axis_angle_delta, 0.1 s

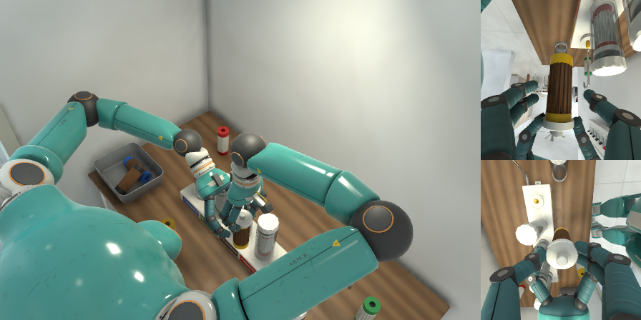R 341 -100 302, 1 1 -100, -98 20 -1, 41, tips 0 -29 145, 12 29 146, -12 30 147. L 346 -79 256, -17 -82 -55, 98 -20 0, 70, tips 0 44 145, 12 -43 147, -12 -43 147. Base. Camera -143 -412 1128, 56 38 -73, 60 -80 4

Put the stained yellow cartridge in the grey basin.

right position: 0.0 0.0 0.0; gripper: 2.6; thumb: 0.0 1.7 -0.5; index: 0.0 -1.3 -0.4; middle: 0.0 -1.6 -0.4
left position: -0.3 -1.5 -1.0; rotation: -0.08 -0.98 0.18 0.6; gripper: 7.0; thumb: 0.0 0.0 0.0; index: 0.0 0.0 0.0; middle: 0.0 0.0 0.0
base: 0.0 0.0 0.0
